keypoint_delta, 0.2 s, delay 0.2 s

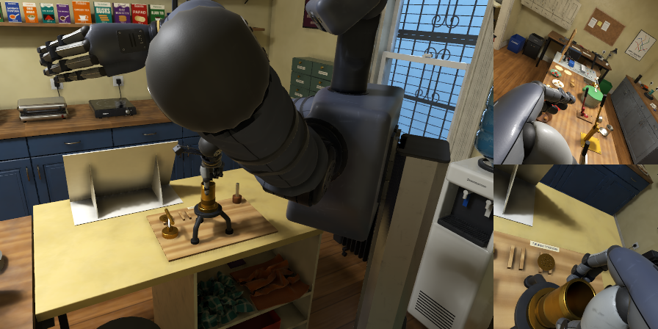R -111 569 1116, -1 100 0, -4 0 100, 42, tips 15 18 125, 25 74 125, 6 77 125, -10 43 56, -22 42 51. L -271 79 622, -76 37 53, 60 9 79, 96, tips 15 12 123, 21 -106 124, 4 -106 125, -13 -107 122, -28 -104 102. Base. Camera 760, 2 39 92, 100 -4 0

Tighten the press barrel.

R500496501503500485504500512t500491500i499507500m501507500r500499501l500499501 L501500500 B500500500
